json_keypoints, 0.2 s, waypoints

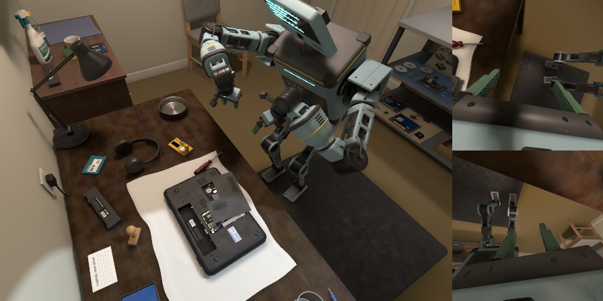R 457 -148 168, -38 -16 -91, 36 -93 2, 48. L 437 53 166, -7 -40 -91, -99 12 2, 110. Base. Camera 1105 533 923, -45 -48 -75, -75 66 2
{"right": {"points": [501.8, -128.0, 277.9, 444.5, -116.2, 167.9, 468.9, -179.2, 169.1]}, "left": {"points": [444.8, 101.0, 275.7, 372.3, 61.2, 167.2, 501.2, 44.9, 164.8]}, "base": [0.0, 0.0, 0.000]}

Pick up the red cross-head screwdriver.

{"right": {"points": [513.6, -126.8, 249.6, 445.8, -114.3, 145.7, 467.0, -178.4, 146.1]}, "left": {"points": [447.5, 78.3, 259.3, 374.4, 47.1, 148.3, 502.6, 25.4, 146.1]}}
